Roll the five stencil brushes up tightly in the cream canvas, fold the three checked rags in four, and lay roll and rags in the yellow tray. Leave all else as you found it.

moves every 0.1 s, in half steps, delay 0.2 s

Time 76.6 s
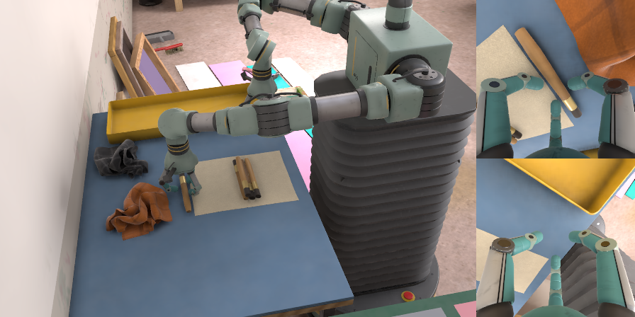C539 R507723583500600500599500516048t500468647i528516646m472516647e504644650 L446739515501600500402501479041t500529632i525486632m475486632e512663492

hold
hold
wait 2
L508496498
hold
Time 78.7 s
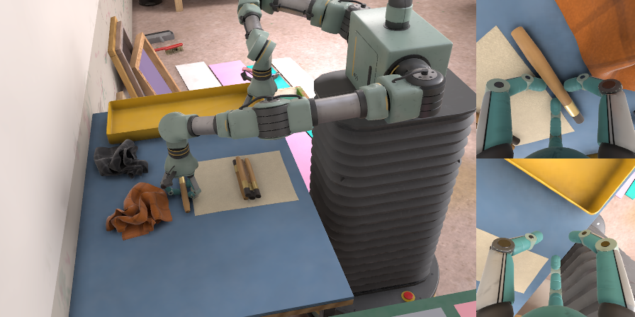C539 R507723583500600500599500516048t500468647i528516646m472516647e504644650 L446742514500600500402500479030t500523632i520488632m480489632e512665493

Lt500501500i496502500m504502500
L505498498t500502500i496503500m504503500
L505500498i496503500m504503500
L505502498i496503500m502502500
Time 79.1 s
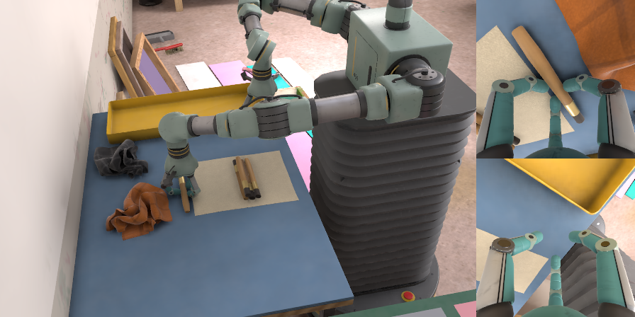C539 R507723583500600500599500516048t500468647i528516646m472516647e504644650 L446742514500600500402500479024t500522633i516490633m484490633e512665493

Li496503500m499500500
L505502498i496503500
Li496503500
Li496503500
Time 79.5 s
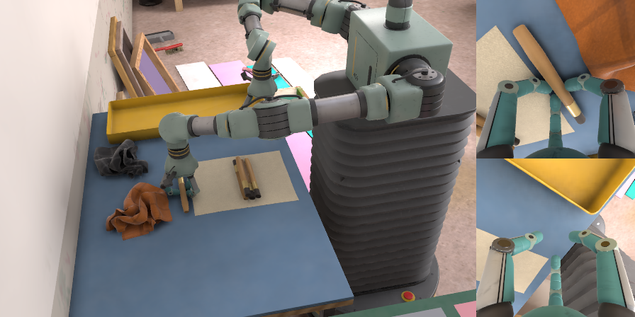C539 R507723583500600500599500516048t500468647i528516646m472516647e504644650 L446742514500600500402500479020t500524633i512493633m487492633e512665493

L504500500t500496499i499501499m502502499
Lt500494498i498502497m505503497
hold
Li497503498m504503498
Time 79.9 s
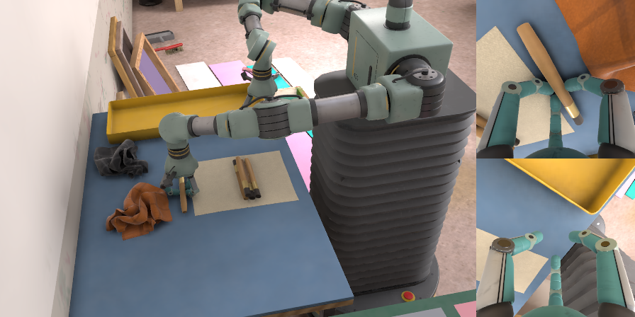C539 R507723583500600500599500516048t500468647i528516646m472516647e504644650 L446742514500600500402500479017t500523632i509494632m487492632e512665493

L507500499
hold
hold
hold
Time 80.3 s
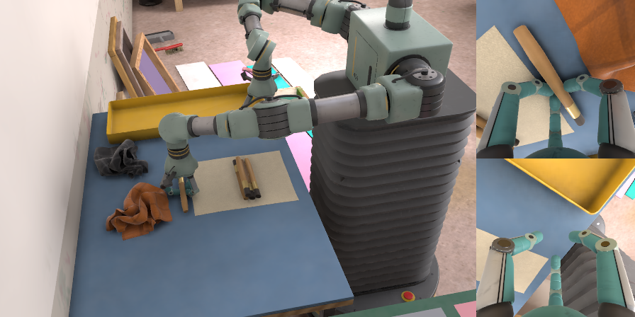C539 R507723583500600500599500516048t500468647i528516646m472516647e504644650 L446742514500600500402500479014t500522632i508493631m490493631e512665493

Li499504498m500502499
hold
hold
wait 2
Li500505499
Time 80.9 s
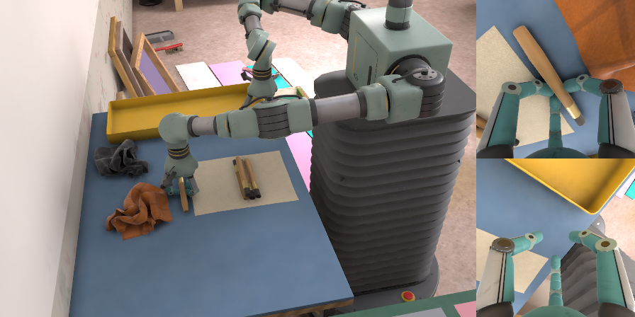C539 R507723583500600500599500516048t500468647i528516646m472516647e504644650 L446742514500600500402500479014t500522632i507493631m489493631e512665493

hold
hold
hold
L505496498
L505492498
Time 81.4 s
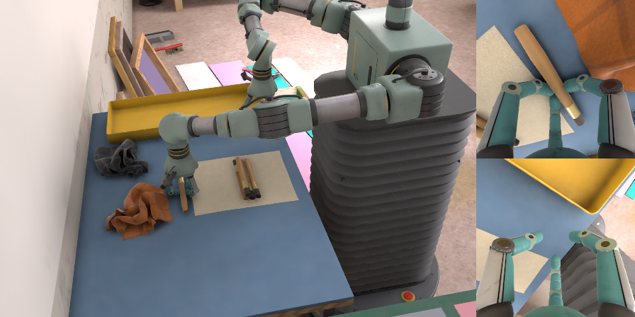C539 R507723583500600500599500516048t500468647i528516646m472516647e504644650 L446742514500600500402500479014t500522632i508494631m489493631e512665493

L505488498
L505482498
L506478497t500495497m499502500
L507476499
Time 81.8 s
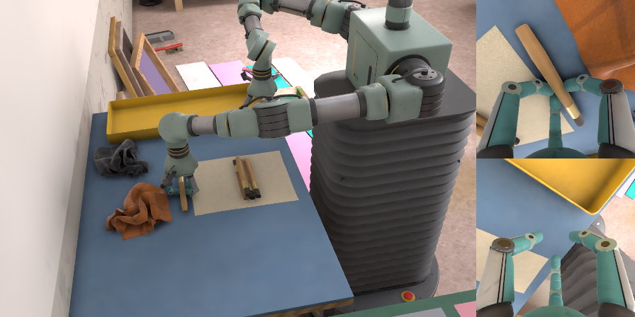C539 R507723583500600500599500516048t500468647i528516646m472516647e504644650 L446741515500600500402500479014t500522633i508494632m490493631e512665493

L507476499
L505476498
L504478497
L505480498
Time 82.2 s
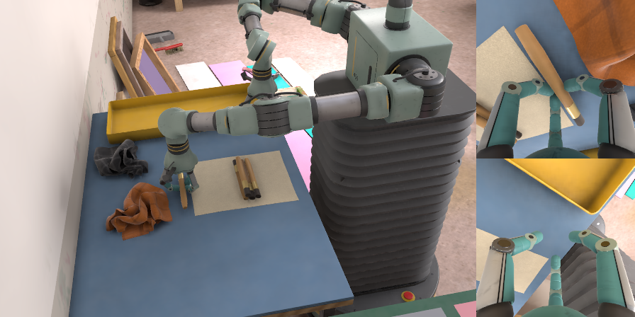C539 R507723583500600500599500516048t500468647i528516646m472516647e504644650 L446738515500600500402500479014t500522632i508494632m489493631e512662492

L505484498
L505488498
hold
hold
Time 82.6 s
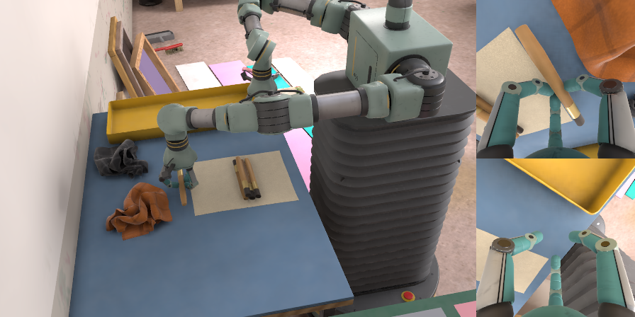C539 R507723583500600500599500516048t500468647i528516646m472516647e504644650 L446735514500600500402500479014t500522632i508494632m489493631e512660491

hold
L513494501498500504500
L521492503499500506500
L532486504497500510500
L542484507498500512500
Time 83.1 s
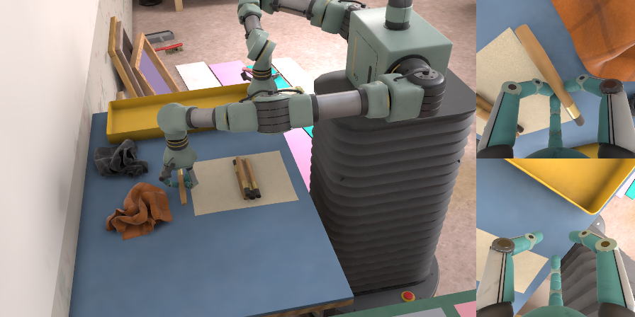C539 R507723583500600500599500516048t500468647i528516646m472516647e504644650 L446734515500600500402500479014t500522632i508494632m489493631e512659490

L551482512497500514500
L557480513499500515500
L559480514499502515500
L560480512498502517500
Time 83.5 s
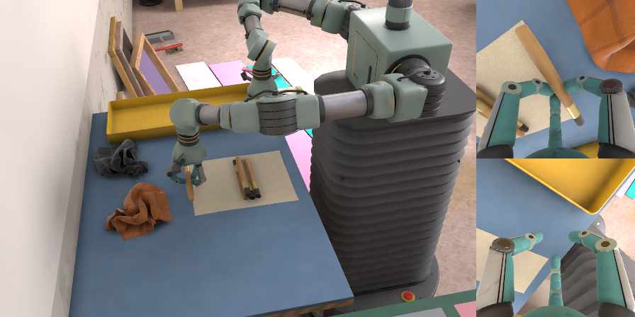C539 R507723583500600500599500516048t500468647i528516646m472516647e504644650 L451733515494600498402494479014t500522632i508494632m489493631e514653480

L560482512498502517500
L560486515498500517500
L560490515498500517500
L560496515498502517500
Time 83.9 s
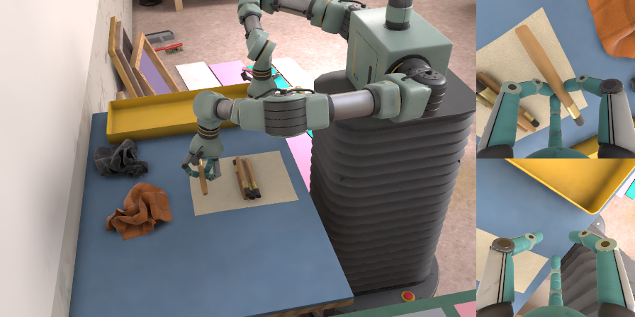C539 R507723583500600500599500516048t500468647i528516646m472516647e504644650 L462729518482598497404482481014t500522632i508494632m489493631e517647471

L560498512498502517500
L560500512498502517500
L561500513498500517500
L560502515498500517500
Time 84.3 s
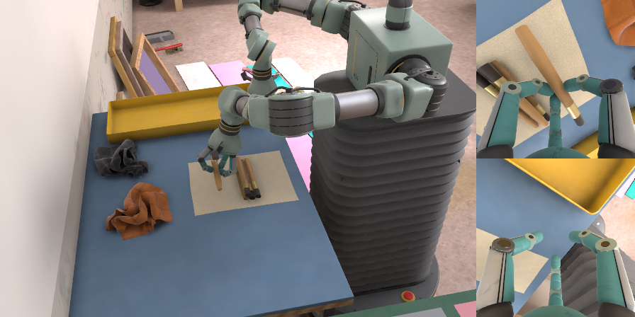C539 R507723583500600500599500516048t500468647i528516646m472516647e504644650 L472728521471596495406471482014t500522632i508494632m489493631e520644466

L560502515496500516500
L559502514495502518500
L559500514497502519500
L557502513497502519500e489496528
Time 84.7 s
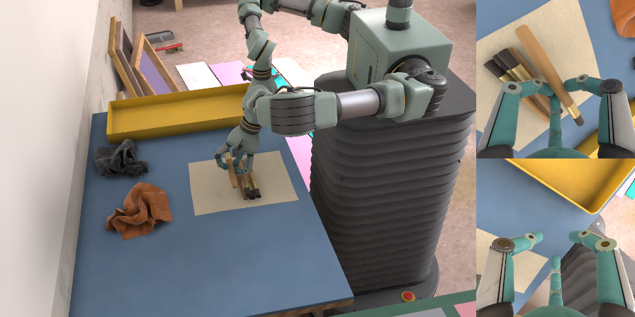C539 R507723583500600500599500516048t500468647i528516646m472516647e504644650 L482729523461592494410461483014t500522632i508494632m489493631e520643466

L549510511497500514500
L536516509497500510500
L523520504
L512518500
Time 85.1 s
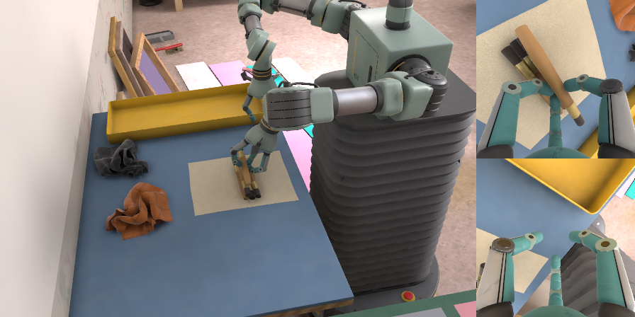C539 R507723583500600500599500516048t500468647i528516646m472516647e504644650 L492730525451587492415450485014t500522632i508494632m489493631e518642470

L505512498
hold
hold
hold
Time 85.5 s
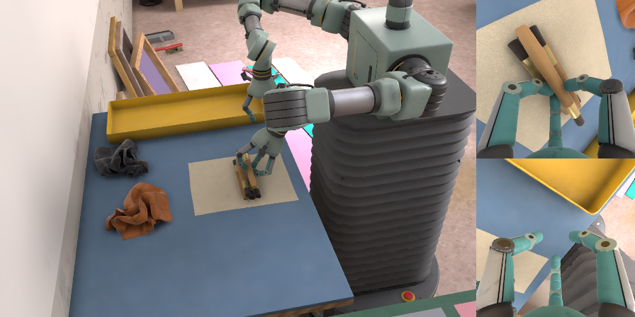C539 R507723583500600500599500516048t500468647i528516646m472516647e504644650 L494733526450586491415449485014t500522632i508494632m489493631e517645472

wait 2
L500498500
L499498502
hold
L502498501501500503500
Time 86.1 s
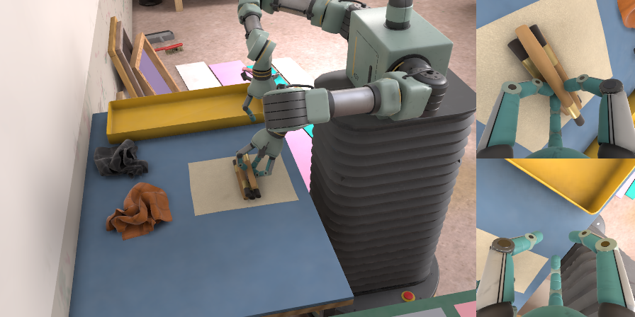C539 R507723583500600500599500516048t500468647i528516646m472516647e504644650 L494734526450586491415449485014t500522632i508494632m489493631e517645472

hold
hold
hold
L501500498
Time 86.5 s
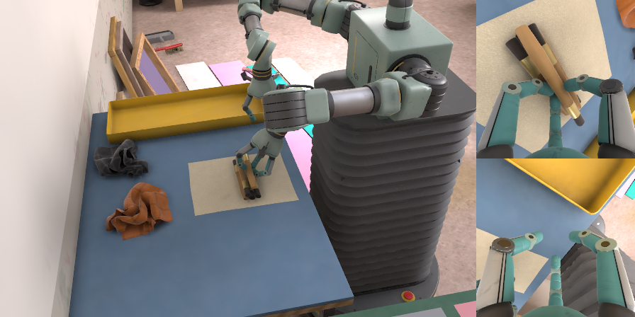C539 R507723583500600500599500516048t500468647i528516646m472516647e504644650 L494734526449585492416448485014t500522632i508494632m489493631e517646473

L501502498
L501504498500498500500
L501506498
L503506499502498501500
L503504499
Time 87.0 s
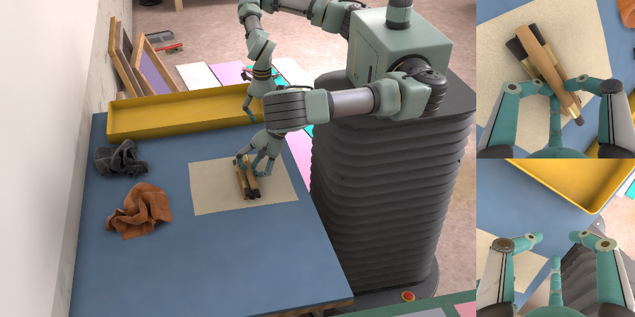C539 R507723583500600500599500516048t500468647i528516646m472516647e504644650 L494734526449585491416448484014t500522632i508494632m489493631e517646473

hold
hold
hold
Lt500497499i500502500m500501501
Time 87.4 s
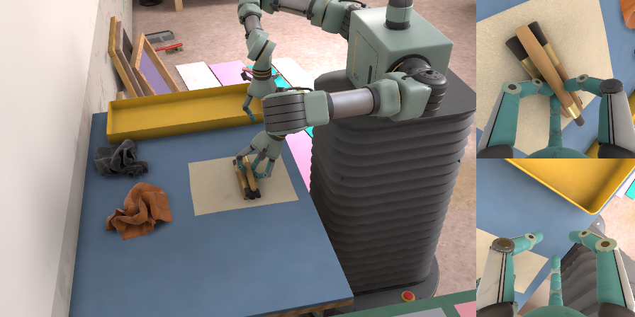C539 R507723583500600500599500516048t500468647i528516646m472516647e504644650 L494735526449585492416448483014t500522632i508494632m489493631e517647473

Lt500499500i499500500m501500500
Lt500502500i501499500m499499500
Lt500503499i503499499m497499499
Lt500504499i504499499m495498499
Lt500507499i511495500m491495500
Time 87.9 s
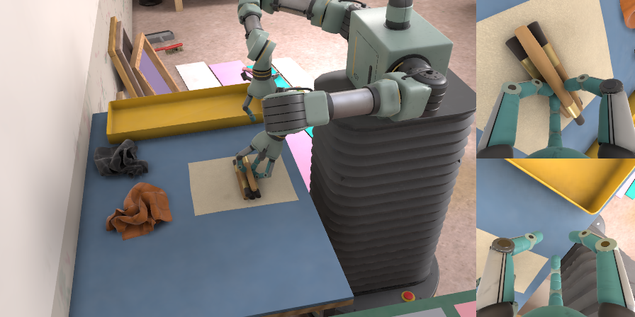C539 R507723583500600500599500516048t500468647i528516646m472516647e504644650 L494735526449585492416448483016t500523633i508493632m489492632e517648472

Lt500504500i513494501m490495501
Lt500500501
Li506497501m495498501
L500496500500498500500t500498500m498499501
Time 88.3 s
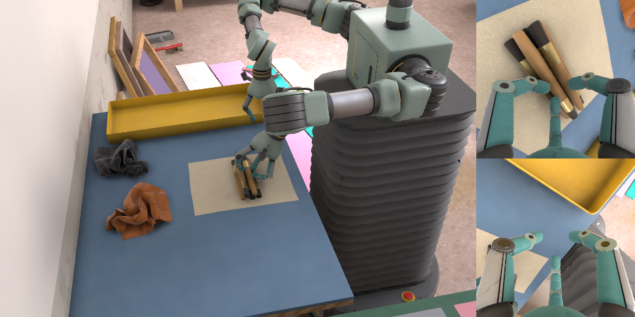C539 R507723583500600500599500516048t500468647i528516646m472516647e504644650 L494735526449585492416448483032t500530632i517489631m481488631e517648472

hold
hold
hold
hold
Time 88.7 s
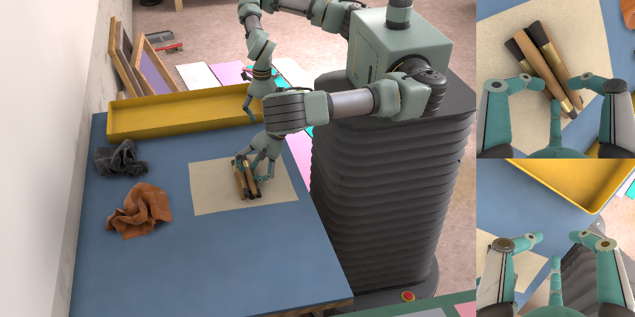C539 R507723583500600500599500516048t500468647i528516646m472516647e504644650 L494735526449585491416448483038t500528633i523486632m477486632e517647473

hold
hold
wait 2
L504490500
L505480498501500498500m499500500
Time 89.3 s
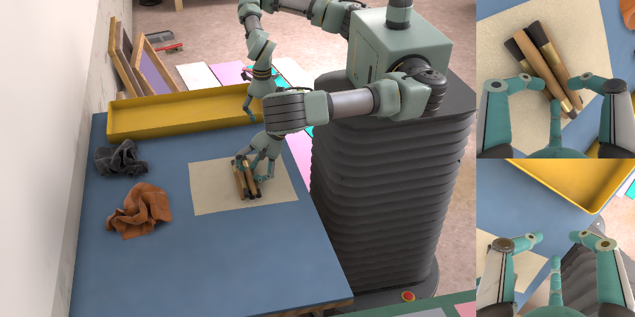C539 R507723583500600500599500516048t500468647i528516646m472516647e504644650 L494735526449585491416448483038t500528632i523486632m477486632e517647473

L508466498
L512458495500500496500
L518454487502502492500
L526456478501502485500
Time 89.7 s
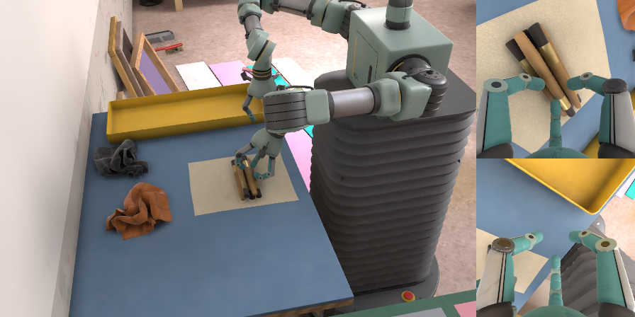C539 R507723583500600500599500516048t500468647i528516646m472516647e504644650 L494733526449586491416449483039t500528632i523486632m476486632e517645472

L531460469502504480500e531464448
L533466465504504477500e534468450
L530472466503504479500e532476449
L527476472503502481500e529484455
